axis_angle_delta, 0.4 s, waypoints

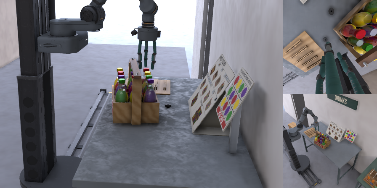R 508 -48 174, -1 0 -100, 17 -99 0, 56. Base. Camera 682 -1989 660, -9 95 -31, 99 11 3

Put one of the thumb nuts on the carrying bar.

position: 0.0 -0.2 -12.1; rotation: -0.46 -0.54 -0.71 0.7
base: 0.0 0.0 0.0
